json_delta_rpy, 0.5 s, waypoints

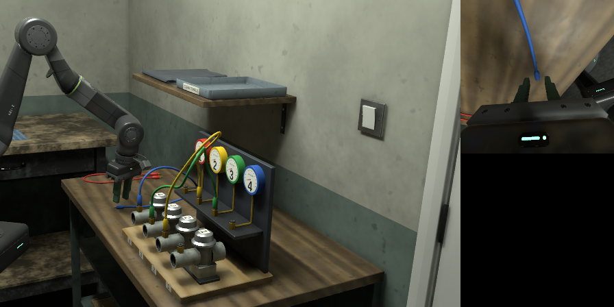R 427 225 45, -15 7 -99, -43 -90 0, 31. Base. Camera 954 -1321 648, -12 96 -27, 99 13 5

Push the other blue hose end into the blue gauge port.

{"arm": {"position": {"x": -2.8, "y": 2.1, "z": -25.5}, "rotation": {"roll": 0.4, "pitch": 0.3, "yaw": 0.4}}, "base": {"forward": 0.2, "left": 0.0, "turn_left": 0.0}}
